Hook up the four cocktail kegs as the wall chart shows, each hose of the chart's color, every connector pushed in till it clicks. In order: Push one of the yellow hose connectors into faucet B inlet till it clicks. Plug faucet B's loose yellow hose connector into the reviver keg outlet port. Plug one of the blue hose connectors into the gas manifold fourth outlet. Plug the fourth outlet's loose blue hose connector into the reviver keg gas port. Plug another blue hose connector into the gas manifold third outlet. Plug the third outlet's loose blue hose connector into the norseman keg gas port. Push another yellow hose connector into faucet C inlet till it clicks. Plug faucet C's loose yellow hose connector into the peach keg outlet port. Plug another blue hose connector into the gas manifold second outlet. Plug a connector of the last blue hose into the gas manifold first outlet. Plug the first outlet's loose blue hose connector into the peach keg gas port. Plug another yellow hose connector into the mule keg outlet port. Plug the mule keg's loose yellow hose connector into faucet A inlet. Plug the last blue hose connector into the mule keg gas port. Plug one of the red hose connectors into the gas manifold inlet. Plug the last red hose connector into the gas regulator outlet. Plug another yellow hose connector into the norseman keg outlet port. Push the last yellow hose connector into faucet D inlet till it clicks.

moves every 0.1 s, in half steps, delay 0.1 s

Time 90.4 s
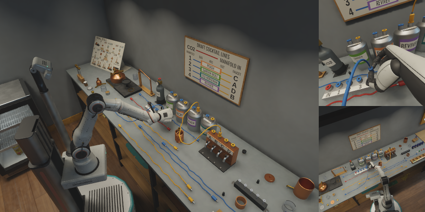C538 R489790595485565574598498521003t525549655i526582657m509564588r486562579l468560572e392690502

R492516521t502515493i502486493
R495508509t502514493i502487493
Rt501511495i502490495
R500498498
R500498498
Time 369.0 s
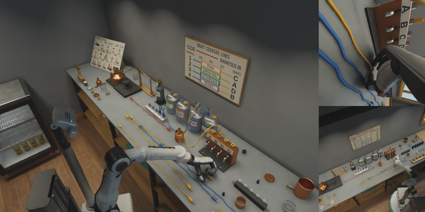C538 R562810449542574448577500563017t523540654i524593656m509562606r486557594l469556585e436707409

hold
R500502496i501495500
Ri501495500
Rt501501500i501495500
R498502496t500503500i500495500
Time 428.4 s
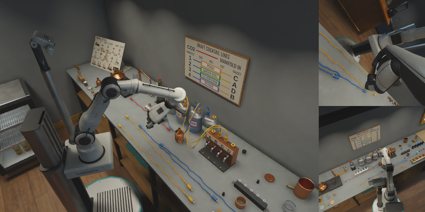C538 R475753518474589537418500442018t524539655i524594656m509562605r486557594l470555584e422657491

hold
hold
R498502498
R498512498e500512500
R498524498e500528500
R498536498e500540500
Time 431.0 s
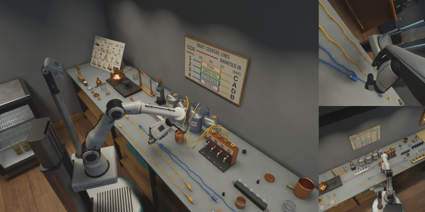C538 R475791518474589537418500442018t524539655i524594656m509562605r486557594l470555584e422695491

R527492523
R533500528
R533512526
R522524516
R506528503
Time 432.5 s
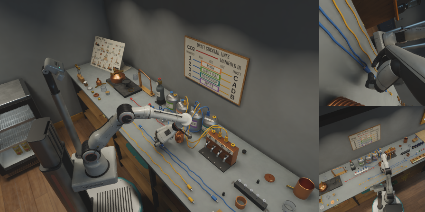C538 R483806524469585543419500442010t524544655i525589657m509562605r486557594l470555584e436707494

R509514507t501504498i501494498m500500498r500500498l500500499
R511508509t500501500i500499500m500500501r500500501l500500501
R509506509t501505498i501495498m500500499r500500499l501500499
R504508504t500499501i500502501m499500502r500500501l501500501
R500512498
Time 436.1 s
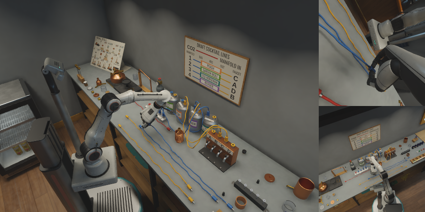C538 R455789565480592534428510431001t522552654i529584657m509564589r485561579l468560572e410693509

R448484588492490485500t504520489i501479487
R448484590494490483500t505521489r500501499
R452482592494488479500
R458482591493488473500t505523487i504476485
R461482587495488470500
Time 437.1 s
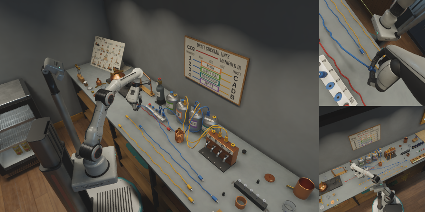C538 R436782611519596519455526414000t521552653i529584657m509564589r485561579l468560572e394703536

R481486563494486468500
R496494539495490474500
R515500508494492481500
R525504493490492479500
R529504491487492477500
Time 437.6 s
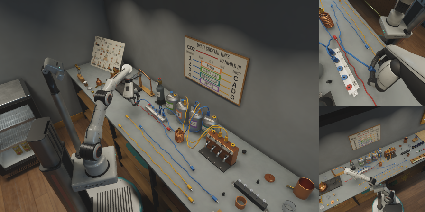C538 R436780621540591516471528409000t521552653i529584657m509564589r485561579l468560572e389710544

R533508490485492474500
R539510490483492470500
R539512490481490470500
R537512490481490470500
R531508490482490468500t507522488
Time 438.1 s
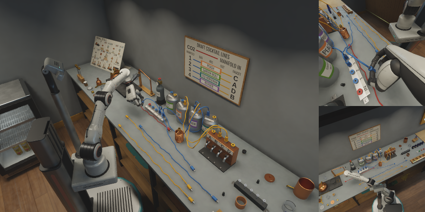C538 R447782619560580507486519403000t521552653i529584657m509564589r485561579l468560572e387715548

R523504491482490468500
R515500492483490470500
R511504493483492472500
R515510494485494476500
R522516496490494479500t506520490i501478487
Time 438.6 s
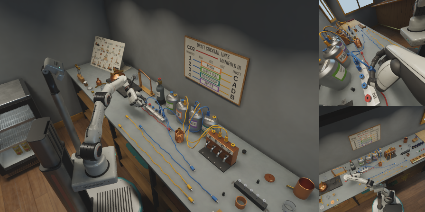C538 R454783617579562502499505400001t522552653i529584657m509564589r485561579l468560572e384718551

R526520495492496483500t506516493i500482490m500500499
R524522495495498489500t506513495i500486492
R514514496t505511496i501488494
Rt503511495i502489494
R500496498t503514494i502487493m500500501
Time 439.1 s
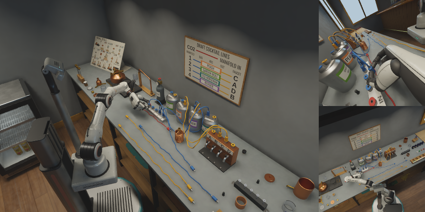C538 R460787617585553501502500400002t524551655i526584657m509564588r485561579l468560572e385722553

Rt502511495i502489494
hold
hold
hold
hold
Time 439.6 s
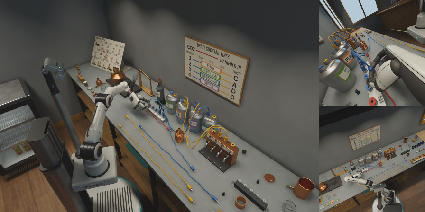C538 R460787617585553501502500400002t524550655i526584657m509564589r485561579l468560572e385722553

hold
R528502499499498492500
R552506500496498486500
R559512501496500486500t501513494i502488494
R546512501499500488500
R534512500499498492500t502515492i503485492
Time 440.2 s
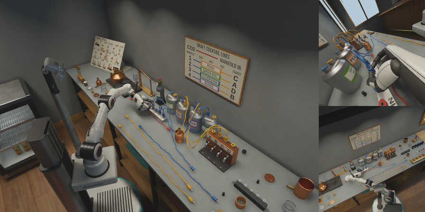C538 R471789618589545501502498400002t523551655i526584657m509564589r485561579l468560572e389729556

R522512500500498496500t502517491i503483491
R510508497t503520490i503481489
Rt502516492i502485491m500500499
R498498498t502511495i502488494r500501499l500500499
Ri502489494
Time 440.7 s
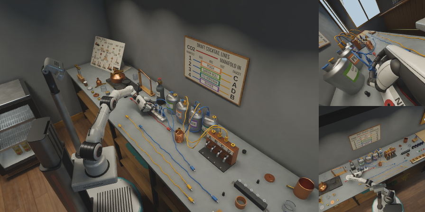C538 R474791618590544501502498400002t523551654i525584657m509564588r486562579l468560571e391731556

R498498498500500498500l501500500
R498500498503500494500m500500501l501500501
R498504500507500491500
R498506498r500499501
R498506498504502498500
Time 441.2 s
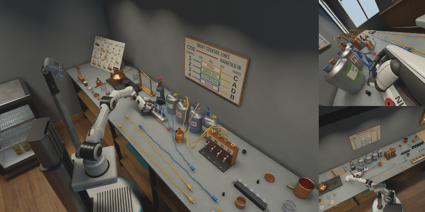C538 R474792618592540502502501400002t523551654i525584657m509564589r486562579l468560572e390731557

R500504498
R500504498500500500500t501511495
hold
hold
hold
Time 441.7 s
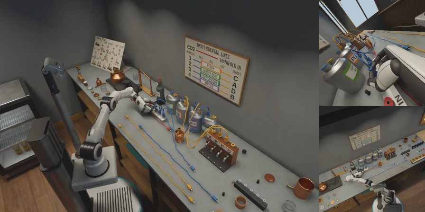C538 R474793618592539502502501400002t522551654i525584657m509564589r486561579l468560572e391732557

R500508498t502514493i503486492
R500518498t502515493i503485492
R500522498
R500518498t502518491i503482490
R498508498t503521489i504479488
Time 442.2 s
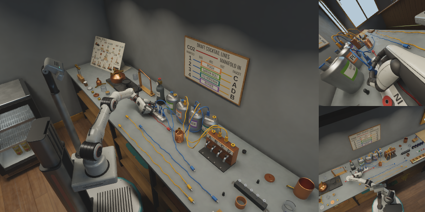C538 R474796618592539502502501400002t523551654i525584657m509564589r486561579l468560572e391734558

R498500498t503524487i505476485
Rt504527485i506473483
Rt504530483i506471481
Rt504531481i506469479
hold
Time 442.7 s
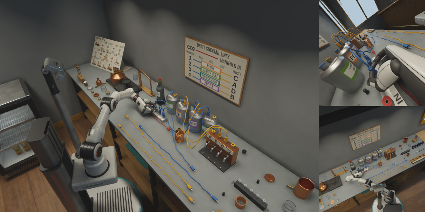C538 R474796618592539502502501400002t522551654i526584657m509564589r486561579l468560572e391734558

Rt503524487i504476486
R498498498t501509496i501491496
Rt500499500i499500500
R500498498t499498500i498501500
R500498498t500498500i500502500
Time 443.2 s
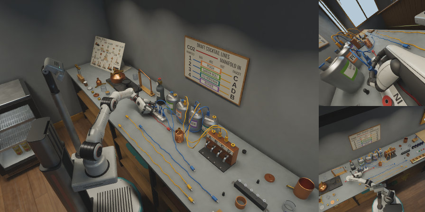C538 R474796618592539502502501400004t522550654i526586658m509564589r486561579l468560572e391734558

R504494498494500499500t500498500i500502499
R508490495488500499500t500496500i499503499
Ri499503499
R502496496496500500500i500502500m500499503r500499502l500499502
Rt501499500m500499508r500496504l501498505
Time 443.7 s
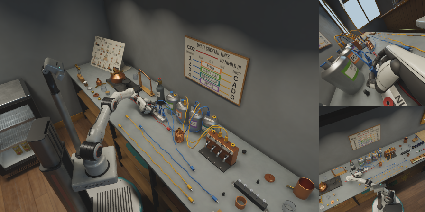C538 R475795618592540500502495400010t522546654i525590656m509564590r486561580l468559572e391735558

Rt502499500i500499500m500497510r500497509l502496506
R500498498t502503501i500497500m500499513r500498512l502497510
Rt501505501i500495500
R502496498i500495500l500500505
Rt500499500i500495500
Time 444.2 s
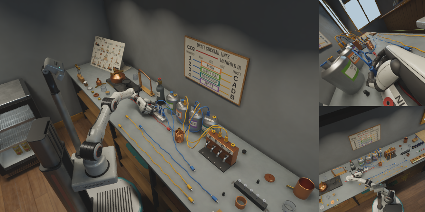C538 R476795618592540500502495400004t524548655i525586657m509562605r486557594l470555584e391735558

Rt501504497i501494497m499500500
Rt502517491i503484490m500500496r500500496l501501497
Rt504528484i505475483m500499495
Rt505530483i506473482m500500495r500500496l501501496
Ri506472483m500500495r500500496l501501496
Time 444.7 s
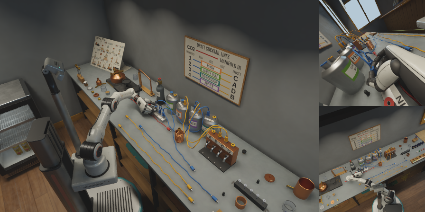C538 R476795618592540500502495400000t524551652i527583655m509561600r486557590l470556581e391736558

R498496496t504529485m500500496r500500496
Rm500500496r500501496l500501497
Rm500500496r500501496l500501497
R500498498m500500496r500501496l500501497
Ri506472482m500500496r499501496l500501497
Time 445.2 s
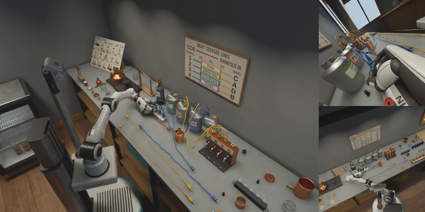C538 R476795618592540500502495400000t524551653i526583655m509562593r486558583l470558575e392736558

hold
R498506498m500502498r499502498l500501498
R498514498
R498522498
R498530498m500501499r500502499
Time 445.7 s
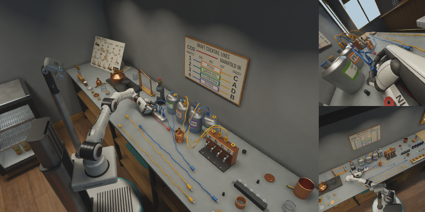C538 R476796618592539500502495400001t525552652i526583655m509563590r485560580l469560573e392737559

R496534500
R496532502
R496532502
hold
hold
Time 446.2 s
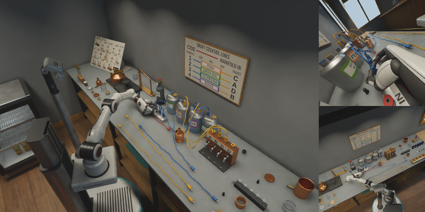C538 R476798619592540500502496400000t528554651i526585656m509564589r486561580l469560572e392738559

R496524496
R495512494
R497498494
R497496494
hold
hold
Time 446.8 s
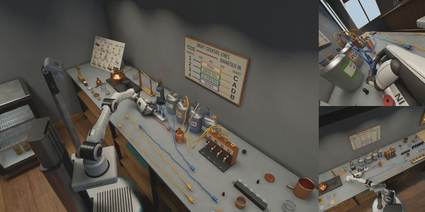C538 R476797619591541500502495400000t527554651i526585656m509564589r486561580l469560572e392737559

R498498498t501513494i503483492
Rt501500500i500499500
R498498500t500499500i500501500
R498498500t500499499
R494498499t500499500i500501499
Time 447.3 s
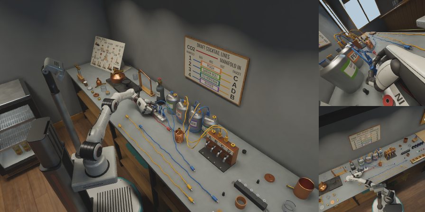C538 R476797619592540500502495400003t527552652i525588658m509564589r486561580l469560572e392738559

R488496497t500498500i500501499
R476492499t498489503i499507499m500498506r500497504l501497503
R461488496t498489502i499507499m500497510r500498504l500498504
R441486491t498492502i499505500m500498511r500497509l501498508
R428484486i499500500m500500509r500499506l501499506
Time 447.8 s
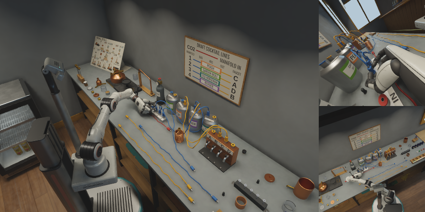C538 R469796618592540500502495400016t526541654i524595656m509561597r486559584l469557576e387733558

R440472485502504504500i500499500m500501506l500500504
R466462482505506509500t499499500r500500503l500500502
R483464478510510517500r500500503l501500502
R491472475513512523500r500500503l501500502
R497478472513514529500m500500501r500500502l501500502
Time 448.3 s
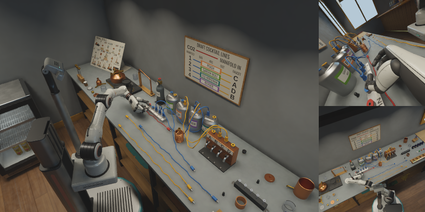C538 R458789614588548498498500400018t524539654i524595656m509562605r486558591l469556583e384722553

R500484468514516531500r500499502l501499501
R502490468515516530500
R503492470515514530500
R502492468516516532500
R502490466516516532500
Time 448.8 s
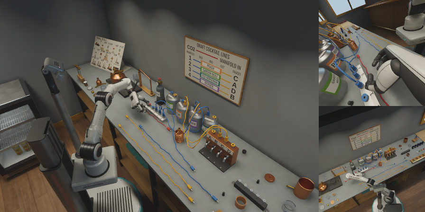C538 R457787606571570495483511402018t524539654i524595656m509562605r486557594l470555584e390712545

R502490466515516530500
R502488464515514530500
R500488460515514530500
R497486458515516530500
R497482456516516532500
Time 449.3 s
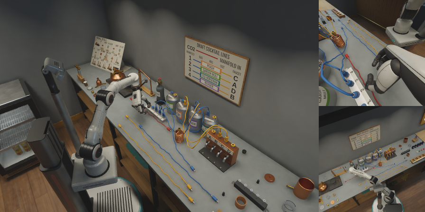C538 R456785597548588498465517408018t524539654i524595656m509562605r486557594l470555584e396703535

R497482456515514530500
R495482454515514530500
R495482454515516530500
R497482452515516530500
R496484450515516530500
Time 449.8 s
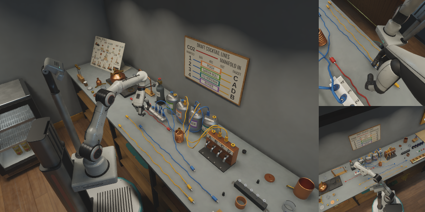C538 R454781586521597508447518417018t524539654i524595656m509562605r486557594l470555584e400695523

R497488452514514531500
R499490454514514531500
R501492452515516530500
R500492450515516530500
R500492450514514531500
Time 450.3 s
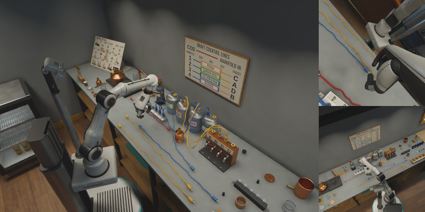C538 R452778574495598521431512429018t524539654i524595656m509562605r486557594l470555584e405692512

R501494452513512529500
R499494456511512525500
R498494464510512521500
R497494470508508517500
R497496476505506511500
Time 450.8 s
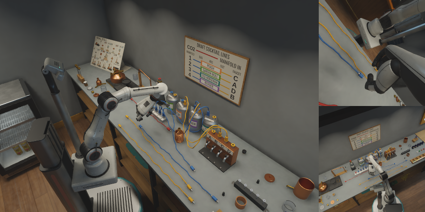C538 R451776564476591535421502439018t524539654i524595656m509562605r486557594l470555584e409691505

R496498484503502506500
R497498494500500502500
hold
hold
B500501500
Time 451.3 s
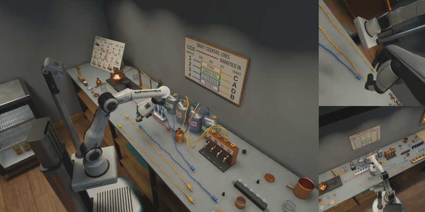C538 R451776561473589537420500440018t524539654i524595656m509562605r486557594l470555584e410690504

B496509500
B490522500
B484535500
B482541500
B484536501
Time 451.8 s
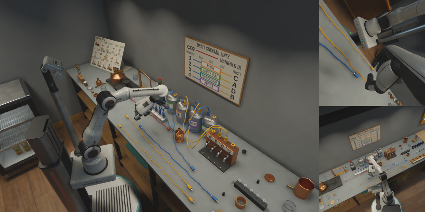C538 R443776571472589537420500440018t524539654i524595656m509562605r486557594l470555584e401690515

B488526501
hold
hold
hold
hold
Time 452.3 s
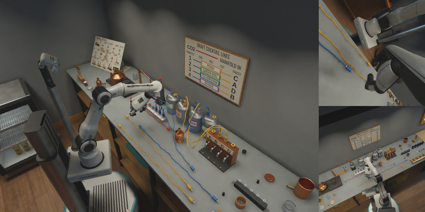C538 R438776578473589536420500440018t524539654i524595656m509562605r486557594l470555584e397690521

hold
hold
hold
R498500498
R498514496
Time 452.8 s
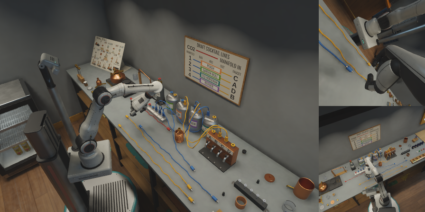C538 R437776579473589536420500440018t524539654i524595656m509562605r486557594l470555584e397690521

R499532494
R499546494
R497554494
R498550496
R500546496
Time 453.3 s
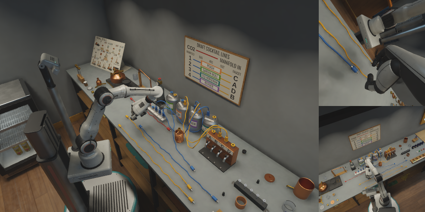C538 R437789578472589536420500440018t524539654i524595656m509562605r486557594l470555584e399692523

R500538498
R500528498
R498514498
hold
hold
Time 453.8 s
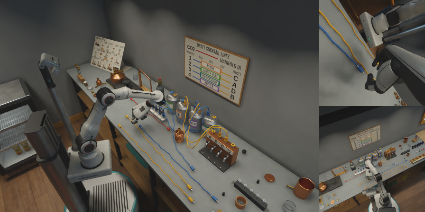C538 R437796578472589536420500440018t524539654i524595656m509562605r486557594l470555584e401694524

hold
R503510494511510505500
R507524489521518512500t500504499i500496499m500500499r500500499
R509534487526522515500t500501500i500499500m499500500r500501500
R507534489526520515500t500504499i500496499m500500498r500500499l500500499
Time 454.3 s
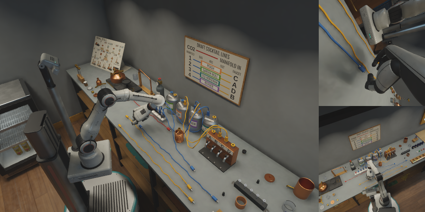C538 R439800578471582550414500449015t524541654i524593656m509562605r486557593l470555584e405695521

R505536491519516512500t500499501i500501501m500500501r500500501l500500501
R503538494513510507500m500500501l500500501
R506530501
R513516507
R517504510
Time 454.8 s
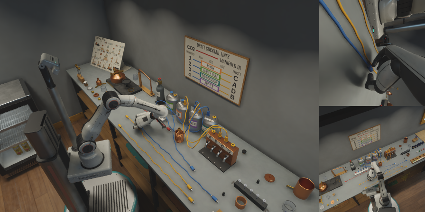C538 R441808578470574560410500456017t524540655i524594657m509562605r486557594l470555585e411699520

R517500510
R511502507
R504504504
R498508498
R493510495
